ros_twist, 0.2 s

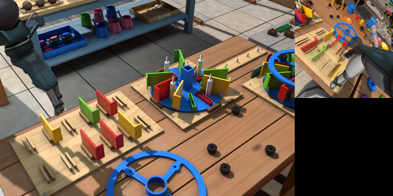R 123 -512 158, 15 28 -95, -15 -94 -30, 96, tips 15 -11 123, 21 100 126, 4 104 125. Base. Camera -255 -1094 680, 63 44 -64, 57 -82 0

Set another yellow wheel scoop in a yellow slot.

twist: {linear: {x: -0.012, y: 0.007, z: -0.018}, angular: {x: 0.00, y: 0.01, z: -0.02}}
gripper: {position: 0.096}
thumb: {thumb_x: 0.000, thumb_y: 0.000, thumb_z: 0.000}
index: {index_x: 0.000, index_y: 0.000, index_z: 0.000}
middle: {middle_x: 0.000, middle_y: 0.000, middle_z: 0.000}
cmd_vel: {linear: {x: 0.000, y: 0.000}, angular: {z: 0.00}}
